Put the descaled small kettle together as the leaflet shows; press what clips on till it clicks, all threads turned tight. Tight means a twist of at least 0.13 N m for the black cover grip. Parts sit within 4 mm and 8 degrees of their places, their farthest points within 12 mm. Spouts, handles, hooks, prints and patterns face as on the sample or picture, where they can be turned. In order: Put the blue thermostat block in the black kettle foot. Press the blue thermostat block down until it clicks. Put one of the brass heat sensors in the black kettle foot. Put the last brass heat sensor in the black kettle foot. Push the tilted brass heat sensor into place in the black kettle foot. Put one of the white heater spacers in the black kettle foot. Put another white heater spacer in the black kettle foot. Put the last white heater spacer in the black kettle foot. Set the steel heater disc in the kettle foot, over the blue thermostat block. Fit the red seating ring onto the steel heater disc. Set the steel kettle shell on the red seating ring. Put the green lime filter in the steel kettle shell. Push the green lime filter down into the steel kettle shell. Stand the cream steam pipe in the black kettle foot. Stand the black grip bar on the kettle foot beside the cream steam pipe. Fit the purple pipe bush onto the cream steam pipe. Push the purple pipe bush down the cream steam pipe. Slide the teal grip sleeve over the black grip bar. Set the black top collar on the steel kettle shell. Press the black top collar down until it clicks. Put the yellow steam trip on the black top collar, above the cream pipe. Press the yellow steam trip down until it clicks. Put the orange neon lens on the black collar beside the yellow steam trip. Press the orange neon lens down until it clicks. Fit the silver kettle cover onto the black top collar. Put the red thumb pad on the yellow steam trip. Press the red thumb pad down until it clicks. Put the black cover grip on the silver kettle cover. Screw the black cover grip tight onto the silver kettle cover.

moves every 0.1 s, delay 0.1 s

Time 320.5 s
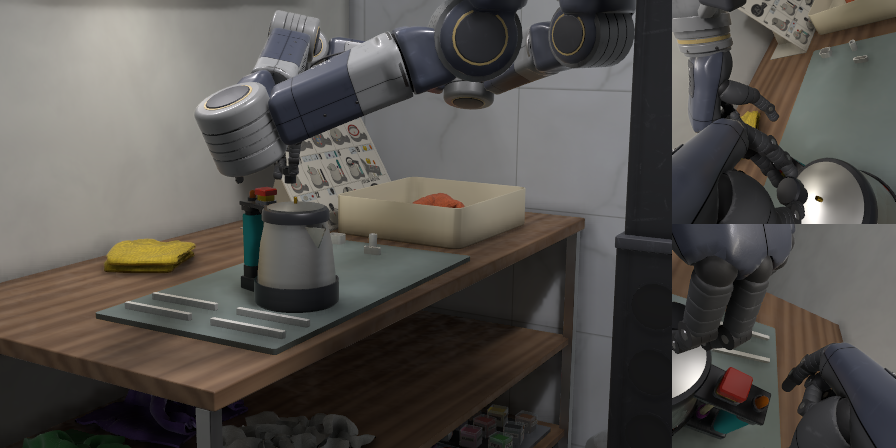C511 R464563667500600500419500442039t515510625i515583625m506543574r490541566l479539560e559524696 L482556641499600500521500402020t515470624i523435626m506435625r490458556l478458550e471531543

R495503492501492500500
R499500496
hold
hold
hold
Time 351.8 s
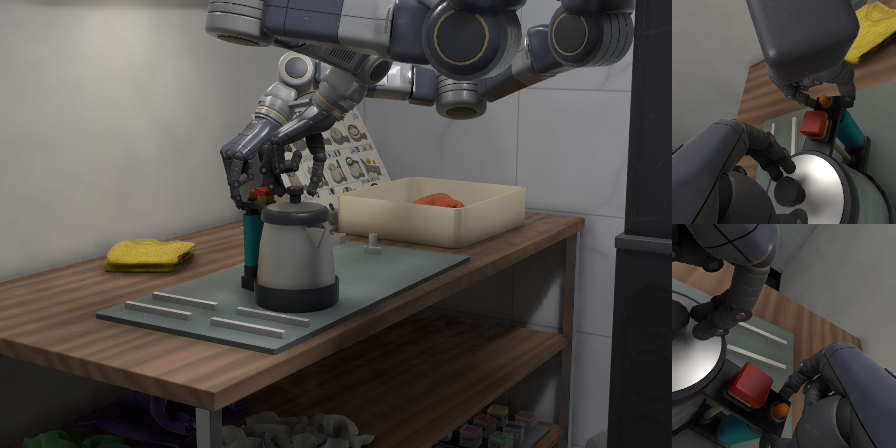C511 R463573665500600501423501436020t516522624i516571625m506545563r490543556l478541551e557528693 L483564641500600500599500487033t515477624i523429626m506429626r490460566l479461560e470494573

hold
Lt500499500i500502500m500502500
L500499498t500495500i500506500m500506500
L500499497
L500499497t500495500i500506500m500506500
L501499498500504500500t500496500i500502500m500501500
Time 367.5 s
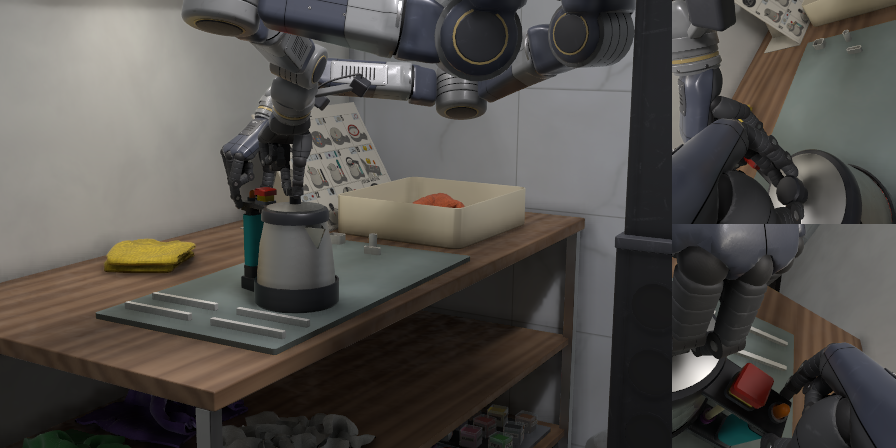C511 R463573665500600500423501436020t515523624i514571625m506545563r490543556l478541551e557528693 L482564640499600500510500401020t515470624i524435626m506436625r490458557l478459551e467491541

L501501499500531500500e497526496
L501500499500535500500
L501500499500538499500e497536510
L501500499500542500500
L501500499500549501500e499521536
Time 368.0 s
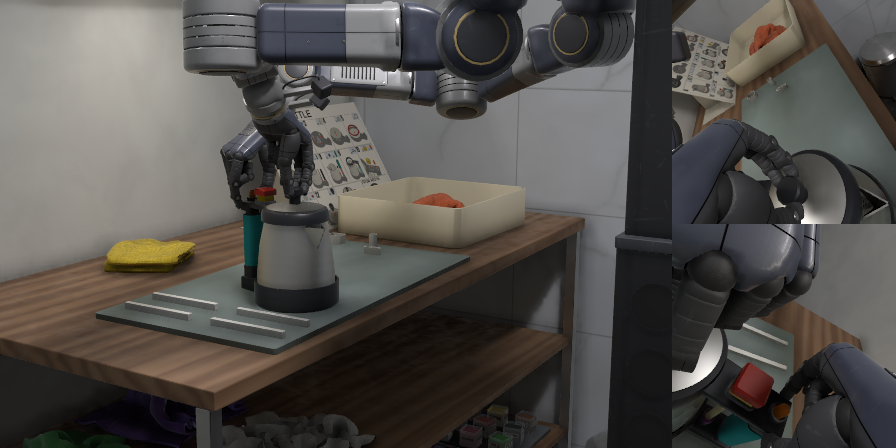C511 R463573664500600501423501436020t515523624i514571625m506545563r490543556l478541551e557529693 L482564640500600501448501414020t514470624i524435626m506436625r490458556l478458551e465507544

L501501500500553500500
L501501500500555500500e505505556
L501500499500556501500
L501500499500555501500e514493559
L501500499500546501500
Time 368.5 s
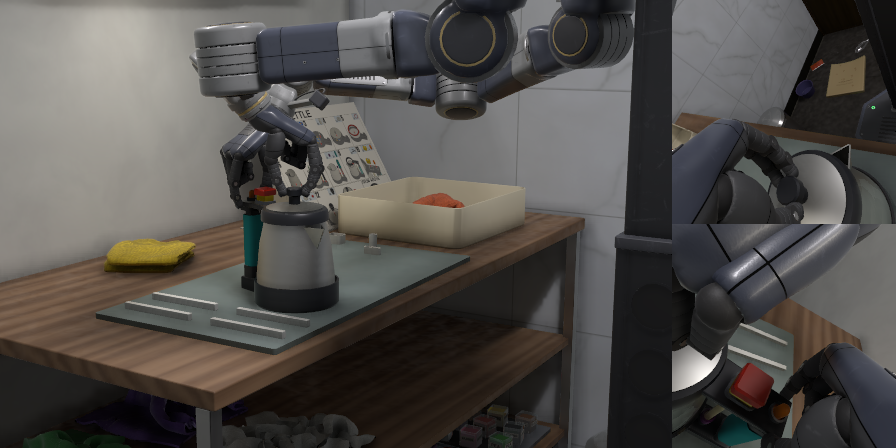C511 R463573665500600501423501436020t515523624i514571625m506545563r490543556l478541551e557528693 L482564641501600501400501498020t515471624i524436626m506436625r490458556l478458551e469509572

L501500499500525501500
L501500498500508500500
hold
hold
Lt498480494m500508497r499499499
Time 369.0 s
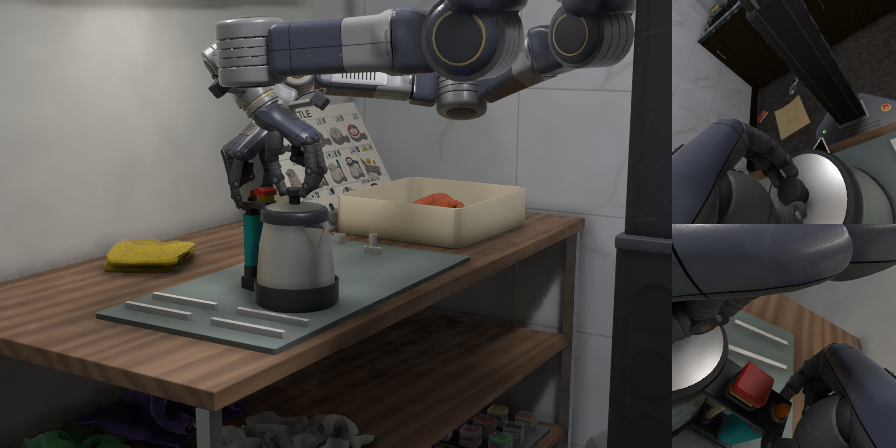C511 R463573665500600500423501436020t515523624i514571625m506545563r490543556l478541551e557528693 L482564641502600501405501530020t517471624i524436626m506437625r490458556l478458551e471508578

L501500499500505501500t499477492i498514495m500509496
L501500499500519501500t499476492i498515495
L501500499500525500500
L501500499500515500500
hold
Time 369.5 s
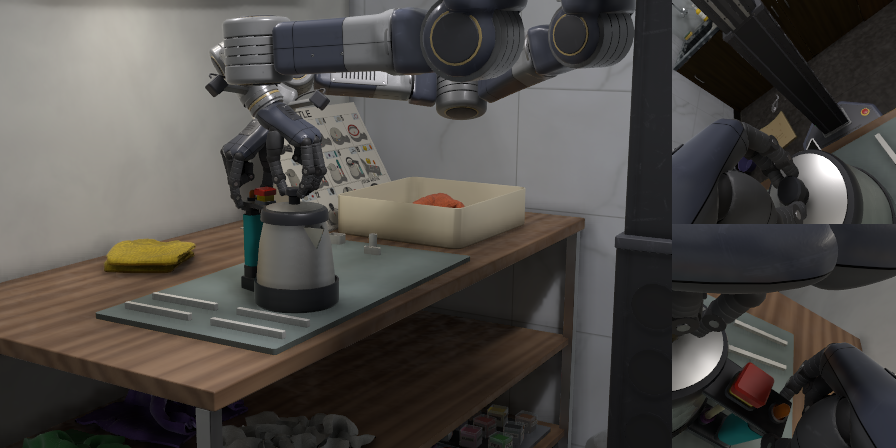C511 R463573665500600500423501436020t515523624i514571625m506545563r490543556l478541551e557528693 L482564641502600501415501553020t518471624i524436626m506437625r490457556l478458551e474508584

Lt496476492
hold
L500500498500501500500t497485496i498509498m500505498
Lt500497500i500501500m500501500
Lt500501500i500499500m500499500
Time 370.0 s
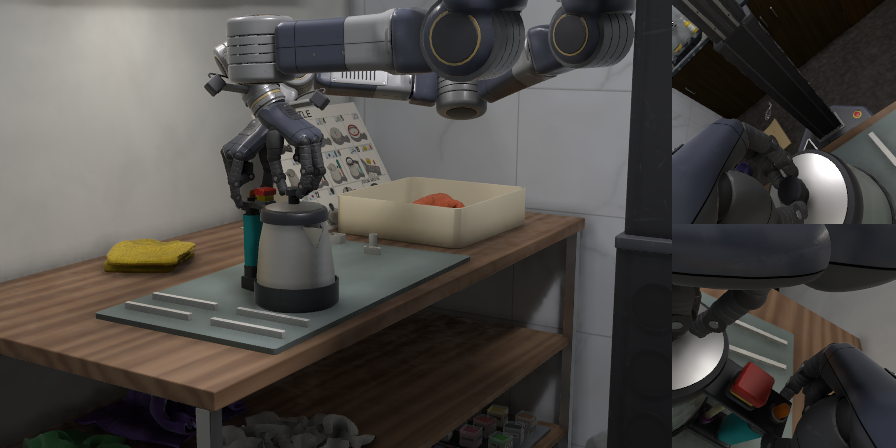C511 R463573665500600501423501436020t515523624i514571625m506545563r490543556l478541551e557528693 L482564641501600501416500554022t518472625i524435626m506437625r490457556l478458551e474508584

Lt500502500i500498500m500498500
Rt499520495i504479494 Lt500503500i500497500m500497500
Lt499505500i500494500m500494500r500501501l500501501
Lt498504500m500494500r500501502
Lt498502500r500502506l501502505
L502499499t498500500i499500500r500501504l501501503
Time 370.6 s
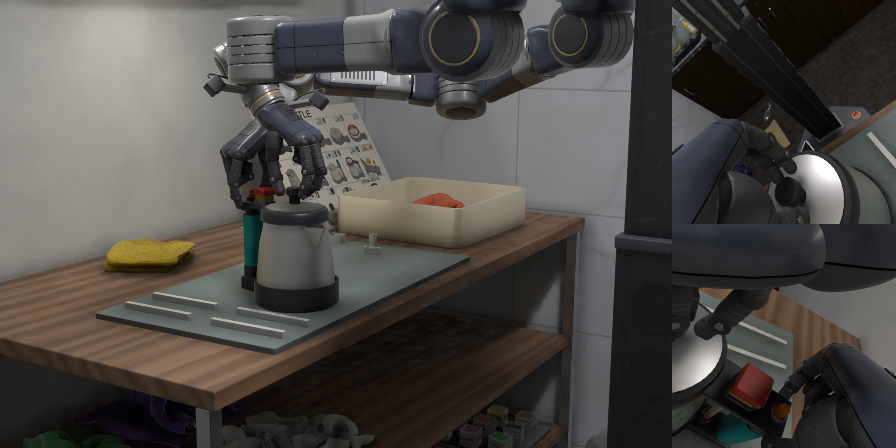C511 R462573665500600501423501436020t514523624i516571625m506545563r490543556l478541551e557528693 L482565641501600501416500554034t517478625i524429626m506429625r490458557l478459552e474508584

Ll501501505e501497504
L501499499500492500500r500500502l500501504
L501499499500471500500m500501500
L501499498500454500500r500500502e484508459
L500499497500448500500r500500502l501500501e483504452
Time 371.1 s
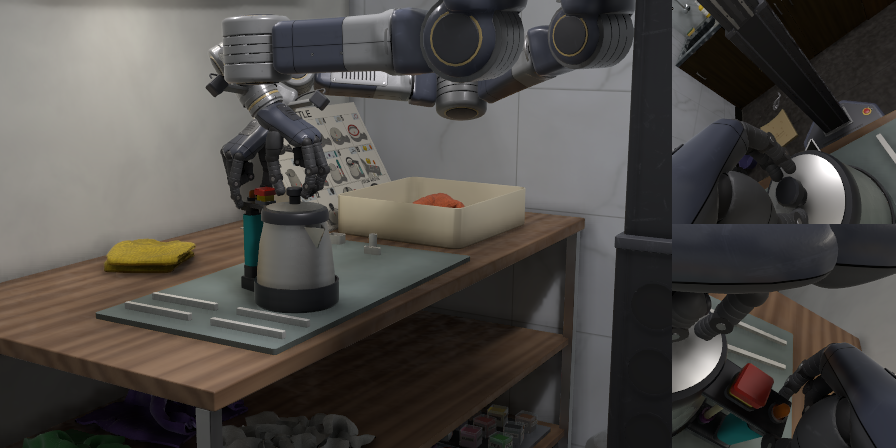C511 R463573665500600500423500436020t514523624i516571625m506545563r490543556l478541551e557528693 L482565641501600501404500528033t516477625i523429626m506429625r490459562l478461558e470509575

L500499497500448500500r500500502
L501499498500447500500r500500502e490504448
Rt501520495 L502498500501447500500r500500502
L502499499501447499500e498492453
L502499499501450499500
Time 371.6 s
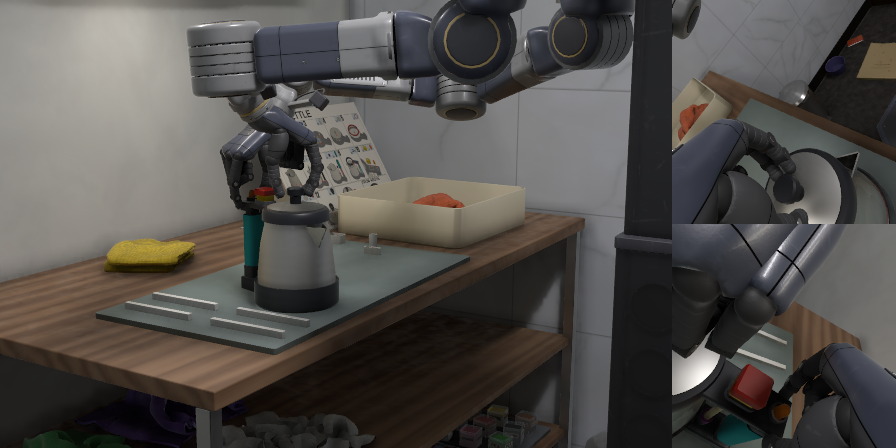C511 R462573665500600501423501436020t514523624i516571625m506545563r490543556l478541551e557528693 L482564640499600500424500435033t515477625i523429626m506429625r490459565l479461559e465508547

L502499499500456500500e502467477
Re498500499 L502499499500461500500
L501499500500465500500
Rt502520494 L501499500501470500500i500500499
L503501500500472500500e506469512
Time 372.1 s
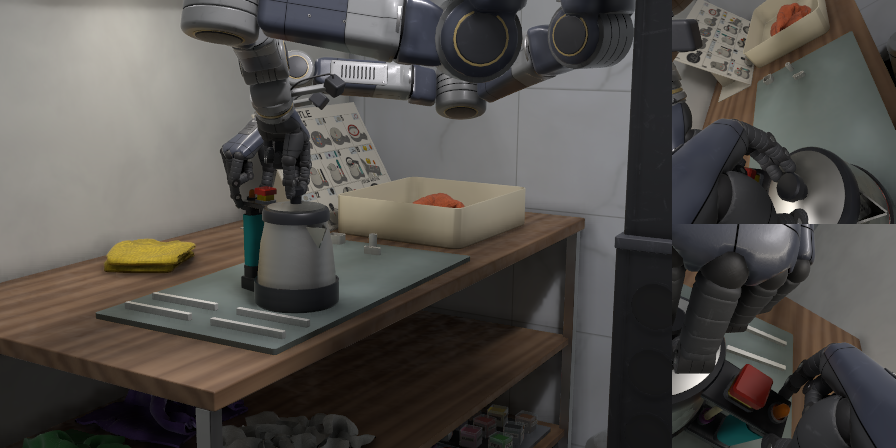C511 R462573665500600501423501436020t514523624i516571625m506545563r490543556l478541551e557528693 L482564640499600500490500401033t515477625i524429626m506429625r490459566l479461559e468486542

L503499499500473499500e503486510
L502500499500470499500e496512505
L501499500500465500500e491535507
L500499501500461500500i500501500
L500499501500456500500
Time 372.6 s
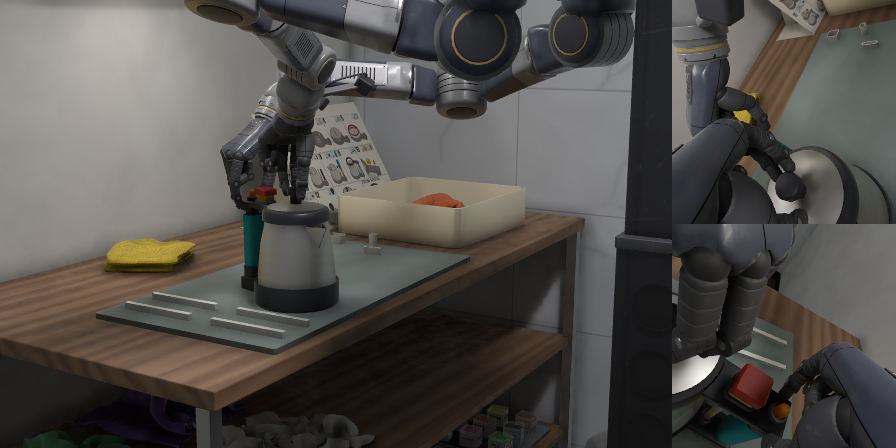C511 R462573665500600501423501436020t515522624i516571625m506545563r490543556l478541551e557528693 L483564640501600500546499411034t515477625i524428625m506429625r490459566l479461559e466491547

L502499501500451500500
L502499501499448501500e506509555
L502500501499449500500e510503554
L502499500499465500500
L501499499499485501500e505499517
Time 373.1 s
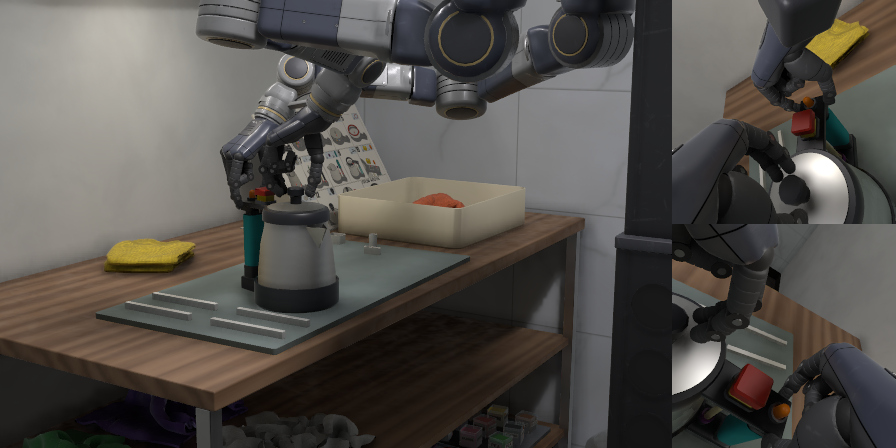C511 R463573665500600500423501436020t515522624i516571625m506545563r490543556l478541551e557528693 L483564641501600500598499480033t515477625i524429625m506429625r490459566l479461559e469495571

L501500498
Rt502521495i502480494
Lt500496500i500501500m500503500
L501500500t500494500i500504500m500505500
L502500501t499494500m500505500
